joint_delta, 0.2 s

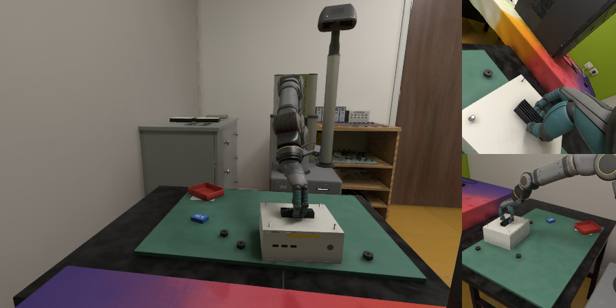R joints 13 34 10 83 7 28 -20, 624 -19 760, -1 0 -100, 99 14 -1, 17, tips 13 25 104, 20 54 105, 5 54 105. Torso joints 337. Base. Camera 1182 -65 1010, -96 -19 -21, -20 98 0

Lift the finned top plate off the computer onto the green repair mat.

R497487497490498522506485t503524490i498488496m500489495 B500500500
